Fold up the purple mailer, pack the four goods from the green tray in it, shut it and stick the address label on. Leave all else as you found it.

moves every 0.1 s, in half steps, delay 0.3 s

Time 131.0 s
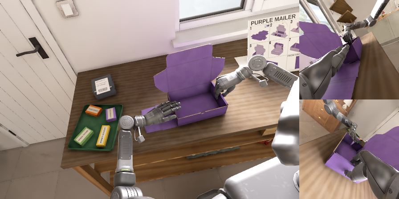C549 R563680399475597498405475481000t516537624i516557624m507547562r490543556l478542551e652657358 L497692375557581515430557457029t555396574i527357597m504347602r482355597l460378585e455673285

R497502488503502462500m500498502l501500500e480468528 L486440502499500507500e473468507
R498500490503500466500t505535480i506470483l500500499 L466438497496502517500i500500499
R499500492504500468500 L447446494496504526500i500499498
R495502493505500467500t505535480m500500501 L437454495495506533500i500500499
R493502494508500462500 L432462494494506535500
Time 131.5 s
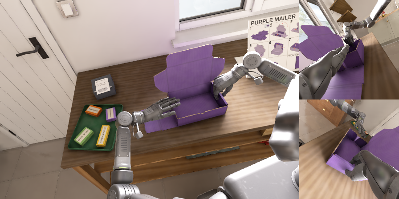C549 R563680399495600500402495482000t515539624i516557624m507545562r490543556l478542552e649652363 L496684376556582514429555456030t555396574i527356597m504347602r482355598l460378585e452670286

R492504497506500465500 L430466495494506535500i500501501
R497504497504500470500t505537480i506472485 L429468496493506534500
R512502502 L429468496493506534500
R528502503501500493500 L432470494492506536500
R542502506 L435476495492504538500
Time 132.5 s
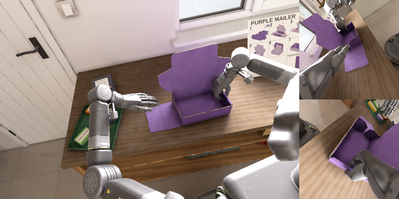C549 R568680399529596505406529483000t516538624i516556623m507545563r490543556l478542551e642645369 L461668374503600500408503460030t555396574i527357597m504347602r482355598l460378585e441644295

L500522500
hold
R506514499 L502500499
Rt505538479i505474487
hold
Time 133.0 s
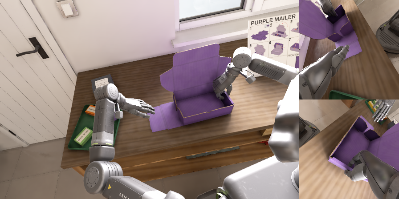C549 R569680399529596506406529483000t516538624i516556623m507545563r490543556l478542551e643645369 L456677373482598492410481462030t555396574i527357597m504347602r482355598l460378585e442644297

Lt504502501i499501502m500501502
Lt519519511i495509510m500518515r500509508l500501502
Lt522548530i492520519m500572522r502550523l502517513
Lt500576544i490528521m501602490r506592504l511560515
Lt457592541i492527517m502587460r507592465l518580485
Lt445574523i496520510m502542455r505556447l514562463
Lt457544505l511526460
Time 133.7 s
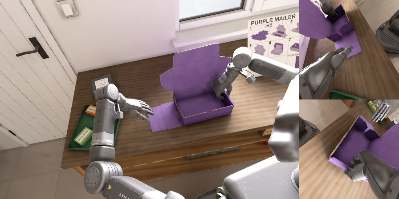C549 R569680399529596506406529483000t516538624i517556623m507545563r490543556l478542551e643645369 L456677373482598492409481462030t572412585i523365606m504370619r483369609l461381589e442644297

Lt481520497m501502493l506503481
Lt489508498m500500495r500500496l502500494
Lt493503499l501500498
hold
Lt498500500m500500499l500500499
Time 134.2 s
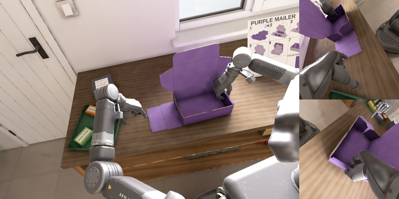C549 R569680399529596506406530483000t516538624i517556623m507545563r490543556l478542551e643645369 L456677373482598492409481462069t523509624i515394624m506456579r490460568l478461562e442644297

hold
L502502499
L502510499
L502522499501502502500
L501532502e500506496
L503536501500502500500
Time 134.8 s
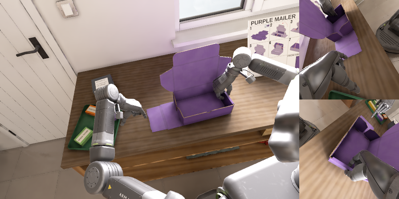C549 R569680399529596506406529483000t516538624i517556623m507545563r490543556l478542551e643645369 L456678373482598492409481462072t515512623i515394624m506456575r490460566l479461560e442644297

Rt505539478i505475488 L500530500
L504522500
L512510502
L519504503
L519500503
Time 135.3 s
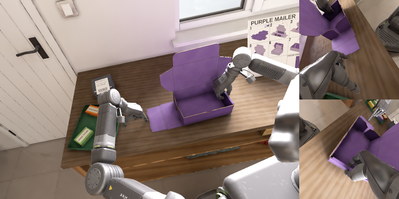C549 R569680399529596506406530483000t516538624i516556623m507545563r490543556l478542551e643645369 L456686373482598493409481463072t515512623i515394624m506456575r490460566l479461560e443646296

L517498504
L512494502
L509488501
L507480501501502497500i501495498
L502478499503502497500i501493498
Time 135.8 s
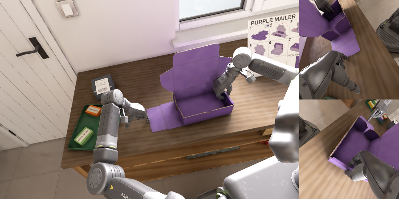C549 R569680399529596506406530483000t516538624i516556623m507545563r490543556l478542551e643645369 L459686374482598493409481463070t515512623i515398625m506456575r490460566l479461560e443647297

L489486496502500495500
L482500495502500495500i501491497
L485520496504500489500
L495528498504500489500i500498499
L509520501504500489500i499501500
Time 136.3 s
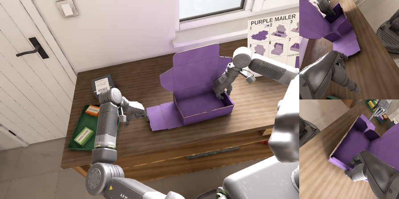C549 R569680399529596506406530483000t516538624i516556623m507545563r490543556l478542551e643645369 L459683374484599494409483463072t515512623i515395624m506456575r490460566l479461560e443647296

L517504504503500492500
L519490503504500489500
L514484503505500487500
L512482502507500482500i501493498
L512482502508502479500i501490497
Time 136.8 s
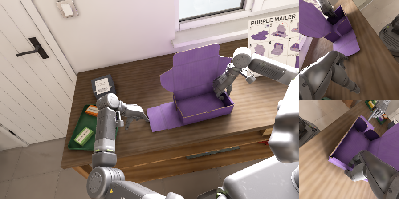C549 R569680399529596506406530483000t516538624i516556623m507545563r490543556l478542551e643645369 L459688374493600497408492463070t515512623i515399625m506456575r490460566l479461560e443649294

Rt506539477i505476488 L513482501509502476500i501487496
L518480501509502476500i501484495
L523482503508500479500i501482494
L530482504506500484500i502480493
R504514498t505540477i504477489 L543482508i502480492
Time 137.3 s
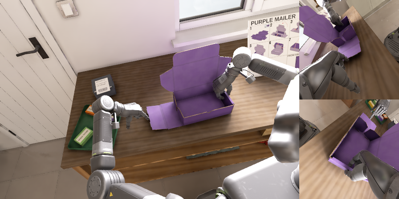C549 R569680399529595506406530483000t516538624i516556623m507545563r490543556l478542551e643645369 L461684374509600504408510463067t515512623i515405627m506456575r490460566l479461560e443651293

L548476510502502495500i501488495
L550468509
L550462509i500497499
L548460510i500501500
L544462507i500503501e502486514
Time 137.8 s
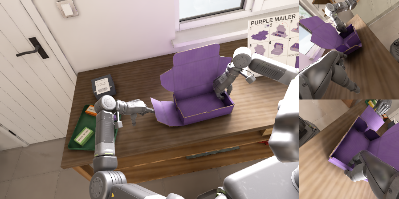C549 R569680400529596506406530483000t516538624i517555622m507545563r490543556l478542551e643645368 L470679376519598508409520464077t515512623i516386620m506456575r490460566l479461560e444653293

L535466506i500503501
L526476504i499500500
L514488503i500498499
hold
Li500498499
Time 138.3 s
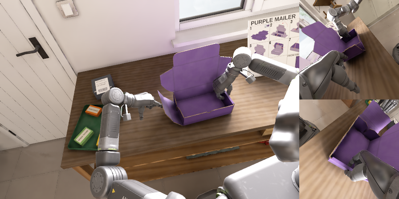C549 R569680400529596506406530483000t516538624i518555622m507545563r490543556l478542551e643645368 L480671378519598508409520464072t515512623i516394624m506456575r490460566l479461560e445651296

hold
hold
L519490505501502493500t500499500i499503501
L539484509503504488500t499495501i499512502
Rt506540476i503478490 L550484511506504484500t500496501
L550488511506504484500t500492501i500508501
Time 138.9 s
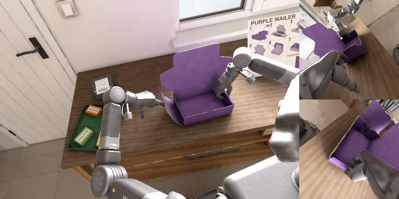C549 R569680400529595506406530483000t516538624i518555622m507545563r490543556l478542551e643645368 L481670378519598508409521464073t515512623i516393623m506456575r490460566l479461560e445651296

L550494511505506482500t500493501i500505500
L553496512505506482500t500494500i501505500
L550502511507506482500t500495500
L548504510507506480500t500496500i500505500
L543510510508506477500t500495500i500505500
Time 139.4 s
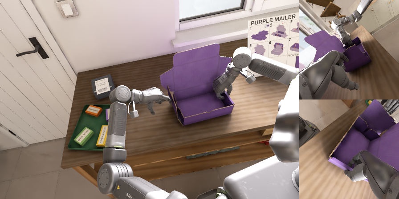C549 R569680400529595506406530483000t516538624i517556623m507545563r490543556l478542551e643645368 L493667381533594511412535469055t515503625i515409626m506456575r490460566l479461560e449654299

L543510510507506475500t500495500i500505500
L539512509506506478500t500495500i500505500
L535510506505506482500t500495500i500505500
L533510505504506485500t500495500i500505500
L533512505503506488500t500496500i500504501
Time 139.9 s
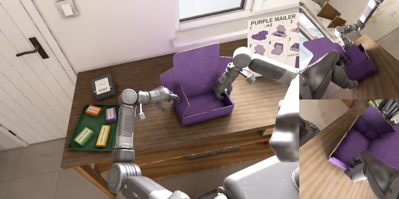C549 R569680400529595506406530483000t516538624i517556623m507545563r490543556l478542551e643645368 L504668384550585515418553476043t515496624i515420625m506456575r490460566l479461560e455661302

L533514505500504496500t500496500i500503501
L530516504499502507500t500495500i500503501
L528520505496502521500t500495500i500504500e499486513
L524524505494500531500t500495500i500505500
L515520504492500536500t500494500i500505500
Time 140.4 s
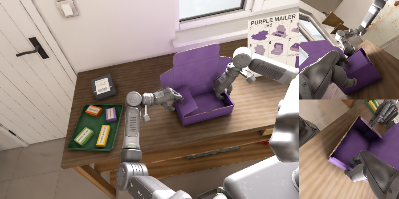C549 R569680400529595506406530483000t516538624i517556623m507545563r490543556l478542551e643645368 L512670386559579515423561480032t515490624i515430625m506456574r490460566l479461560e460666303

L508514503490500537500t500494500i500499500
L505510502490500537500t501492499i501506498m500500499
L504510500490500537500t500494499i501506498m500500498r500500498l500500498
L504510498491500539500
L502510499491500539500m500500498r500500498
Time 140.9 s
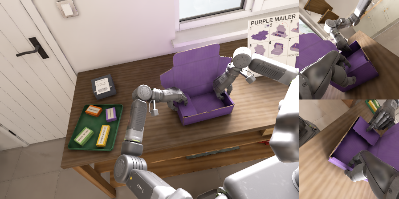C549 R569680400529595506406530483000t516538624i517556623m507545563r490543556l478542551e643645368 L515675387537593509410538478023t515483625i515434625m506456574r490460566l479461560e460661308

L500510500491500539500m500500498l501500499
L499510498492500536500
L497508497492500536500r500499499
L497506497493498534500l500500499
L495504498492500532500
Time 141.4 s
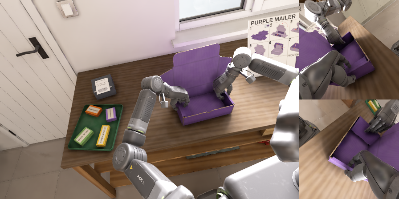C549 R569680400529596506406530483000t516538624i517556623m507545563r490543556l478542551e643645369 L515677387506600501403506476016t516479624i516439624m506456572r490460564l479461558e461652314

Rt506541475i504478490 L494504496493500529500
L495504498494500522500
hold
hold
R499498498500500500500 L499498498
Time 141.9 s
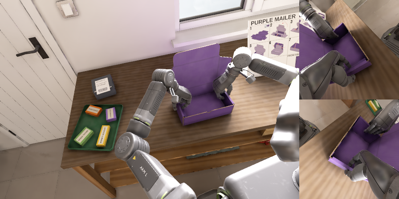C549 R569680400529596505406530483000t516538624i516556623m507545563r490543556l478542551e643645369 L513678386480598495405479476015t515478624i516439624m506456571r490459563l478461557e464645320

hold
Lt500496500i500505500
hold
L497500497
hold
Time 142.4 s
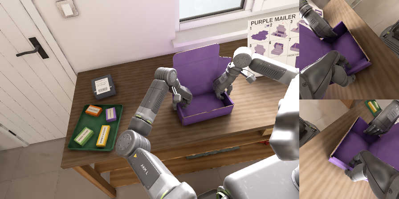C549 R569680400528596505406529482000t516539624i516557623m507545563r490543556l478542551e643645368 L513678387477597494406476476015t515478624i516440624m506456571r490459563l478461557e465644322

R500502500
R502510499502500495500 L494504496500500504500
R503516501503500492500 L491506493499500507500
R504516500
hold
